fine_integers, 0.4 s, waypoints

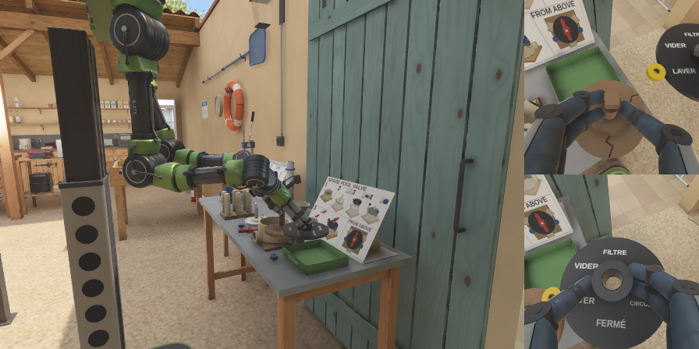R 508 -403 1036, 63 -22 -75, -32 -95 0, 36, tips 0 -26 145, 12 27 146, -12 27 146. L 512 -238 1021, 55 -38 -74, -56 -83 0, 12, tips 0 15 145, 12 -14 146, -12 -14 146. Base. Camera 50 -1155 1329, 39 91 -17, 92 -39 -1
50797,-40272,103639,27897,-4628,10607,3613,0,-2646,14514,1152,2696,14636,-1152,2659,14641,51243,-23778,102060,26306,-8099,10067,1172,0,1482,14473,1152,-1398,14633,-1152,-1402,14612,0,0,0

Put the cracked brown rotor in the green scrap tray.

50560,-40293,103802,27884,-4632,10647,2141,0,-1043,14013,1151,1325,14248,-1152,1289,14257,51021,-23776,102229,26296,-8099,10107,0,0,-33,13851,1151,-194,14152,-1151,-254,14162,4849,-166,-22
